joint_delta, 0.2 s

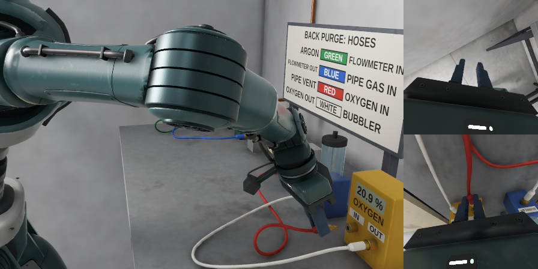R joints 97 56 -119 99 -113 53 63, 538 -321 914, 40 -6 -91, 15 99 0, 13. L joints 61 147 -102 95 -52 39 -30, 5 714 1006, 32 27 -91, 65 -76 0, 28. Torso joints 438. Base. Camera 106 -811 1288, 36 88 -31, 93 -38 0

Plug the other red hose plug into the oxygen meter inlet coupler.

R494493501488501494499488 B500500500
